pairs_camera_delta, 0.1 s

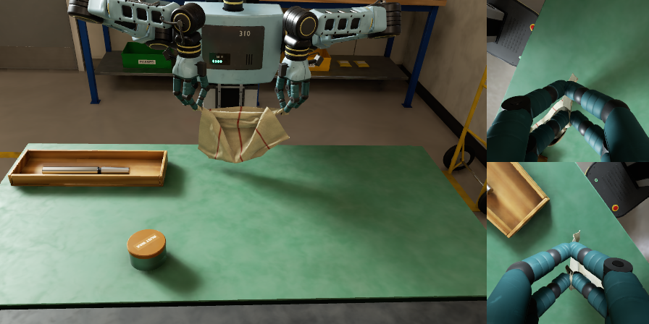R -142 -162 1148, -4 83 56, 61 -42 67, 0, tips 18 -2 131, 19 6 133, -19 11 131, -19 -4 131. L 129 -157 1161, -4 83 55, 54 49 -69, 0, tips 18 2 131, 19 -7 133, -19 -5 132, -19 9 132. Base. Camera 706, 4 -83 -56

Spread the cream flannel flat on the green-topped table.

R: grip=+1 thumb thumb_x=+1 thumb_y=+31 thumb_z=-24 index index_x=+0 index_y=-47 index_z=-44 middle middle_x=+0 middle_y=-43 middle_z=-36 ring ring_x=+0 ring_y=+41 ring_z=-39 | L: thumb thumb_x=+0 thumb_y=-31 thumb_z=-24 index index_x=+0 index_y=+46 index_z=-43 middle middle_x=+0 middle_y=+44 middle_z=-41 ring ring_x=+0 ring_y=-47 ring_z=-41 | base forward=+0 left=+0 turn_left=+0.0
